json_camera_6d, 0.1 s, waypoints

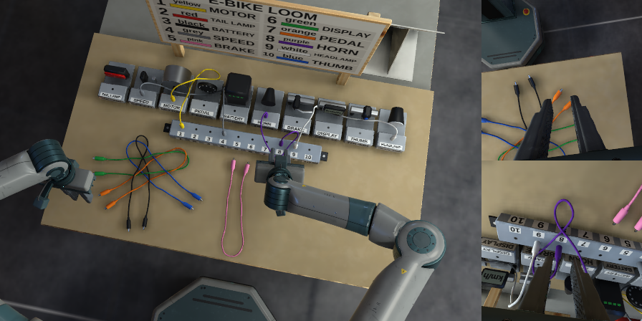R 113 -20 1416, 7 -39 92, -99 -10 3, 28. L -425 96 1291, -2 38 92, -98 -18 5, 28. Base. Camera 2308, -1 -22 -98
{"right": {"position": [0.113, -0.020, 1.416], "rotation": [-0.078, 0.917, 0.392, -0.994, -0.099, 0.034], "gripper": 0.028}, "left": {"position": [-0.425, 0.096, 1.291], "rotation": [-0.186, 0.906, -0.379, -0.982, -0.179, 0.055], "gripper": 0.028}, "base": [0.000, 0.000, 0.000]}

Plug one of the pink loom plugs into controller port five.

{"right": {"position": [0.103, -0.006, 1.390], "rotation": [0.264, 0.940, 0.217, -0.959, 0.280, -0.049], "gripper": 0.028}, "left": {"position": [-0.425, 0.096, 1.291], "rotation": [-0.188, 0.907, -0.376, -0.982, -0.181, 0.054], "gripper": 0.028}, "base": [0.000, 0.001, 0.000]}
